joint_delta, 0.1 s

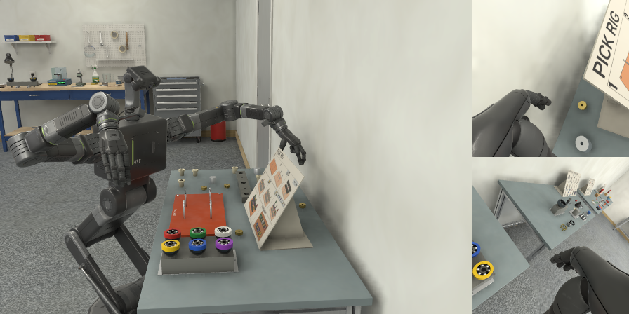R joints 134 71 -96 101 -103 96 -128, 473 -430 322, 0 0 -100, 88 -47 0, 96, tips 15 -12 123, 21 106 124, 4 106 125, -13 107 122, -28 104 102. L joints 127 68 -117 88 90 -58 22, 562 429 187, -1 -5 -100, -100 -2 1, 96, tips 15 12 123, 24 -105 124, 6 -106 125, -10 -40 66, -22 -39 60. Torso joints 226. Base. Camera 1460 -1211 706, -57 78 -26, 81 59 -1

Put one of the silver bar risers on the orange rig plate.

R501500501500501501499500 L525487468503492508504500t500500500i500500500r500500500l500500500 T499 B500500500
